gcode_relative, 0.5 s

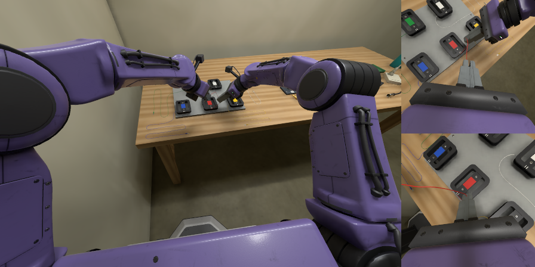R 689 -183 81, 30 54 -78, 87 -50 -2, 0. L 604 -95 174, 43 -49 -76, -73 -69 4, 3. Camera 125 -8 537, 61 -8 -79, -12 -99 0

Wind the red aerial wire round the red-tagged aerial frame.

T1 G91 G1 X-1.6 Y16.8 Z15.3
T2 G91 G1 X-2.0 Y14.9 Z15.5 A5.5 B0.1 C-3.2 S0.2
